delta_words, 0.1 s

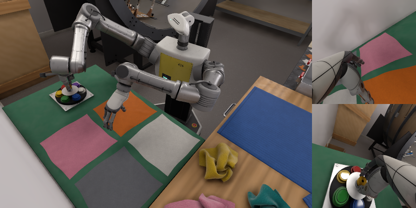R -446 694 792, 0 100 0, -34 0 94, 23, tips 15 28 134, 26 68 135, 6 67 136, -11 47 60. L -156 688 574, 0 100 0, 50 0 87, 104, tips 9 10 133, 25 -112 135, 7 -113 135, -11 -113 131. Base. Camera 1593, 4 71 70, 100 -6 0

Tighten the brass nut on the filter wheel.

R right 2 near 1 tipaway 0 close 14t500501500i500500501m500499500r500499500 L right 0 tipaway 0 B500500500
